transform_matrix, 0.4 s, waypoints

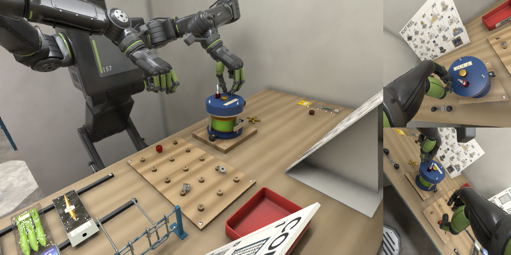R 384 -7 173, -1 0 -100, 91 42 0, 13, tips 18 27 106, 18 67 108, 6 43 74, -10 40 66, -22 39 60. L 465 203 148, 0 1 -100, -96 -29 -1, 10, tips 15 -34 124, 24 -59 125, 6 -59 125, -10 -40 65, -21 -39 58. Base. Camera 919 -343 408, -67 55 -49, 66 75 -7
right matrix: -0.420 0.907 -0.007 0.384 0.907 0.420 0.004 -0.007 0.007 -0.005 -1.000 0.173; gripper: 0.013; thumb: 0.018 0.027 0.106; index: 0.018 0.067 0.108; middle: 0.006 0.043 0.074; ring: -0.010 0.040 0.066; little: -0.022 0.039 0.060
left matrix: 0.288 -0.957 0.005 0.465 -0.957 -0.288 0.006 0.203 -0.004 -0.006 -1.000 0.148; gripper: 0.010; thumb: 0.015 -0.034 0.124; index: 0.024 -0.059 0.125; middle: 0.006 -0.059 0.125; ring: -0.010 -0.040 0.065; little: -0.021 -0.039 0.058
base: 0.000 0.000 0.000

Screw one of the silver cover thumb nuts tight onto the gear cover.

right matrix: -0.420 0.907 -0.007 0.384 0.907 0.420 0.004 -0.007 0.007 -0.005 -1.000 0.174; gripper: 0.014; thumb: 0.018 0.026 0.106; index: 0.017 0.068 0.108; middle: 0.006 0.044 0.074; little: -0.021 0.039 0.059
left matrix: 0.112 -0.994 0.004 0.466 -0.994 -0.112 0.005 0.203 -0.004 -0.004 -1.000 0.148; gripper: 0.000; thumb: 0.017 -0.053 0.118; index: 0.023 -0.052 0.122; middle: 0.006 -0.049 0.122; ring: -0.010 -0.040 0.061; little: -0.021 -0.039 0.055
